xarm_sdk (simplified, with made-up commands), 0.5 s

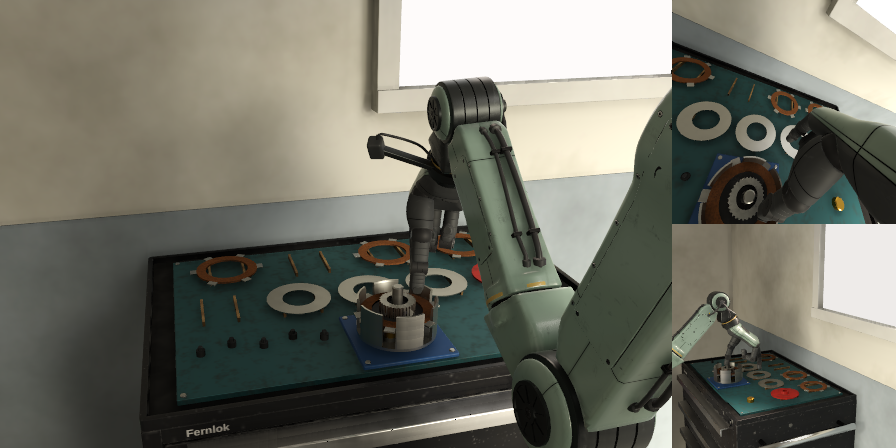R 584 -47 81, -9 17 -98, 87 -46 -16, 72, tips 20 -5 148, 20 120 150, 8 53 89, -13 48 79. Base. Camera -142 362 476, 87 -34 -37, -37 -93 0
arm.set_servo_cartesian([583.8, -46.7, 81.2, -170.6, -6.0, 61.3])
arm.set_gripper_position(533)
arm.move_thumb(20.1, -4.9, 148.4)
arm.move_index(19.6, 120.2, 149.5)
arm.move_middle(8.3, 52.7, 89.1)
arm.move_ring(-13.4, 48.2, 79.2)
base.move(0.0, 0.0, 0.0)

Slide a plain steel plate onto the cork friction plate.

arm.set_servo_cartesian([653.4, -119.6, 64.7, -180.1, -0.5, 62.3])
arm.set_gripper_position(520)
arm.move_thumb(19.8, -5.2, 148.3)
arm.move_index(19.6, 116.8, 150.0)
arm.move_middle(8.3, 52.7, 89.2)
arm.move_ring(-13.4, 48.0, 79.3)
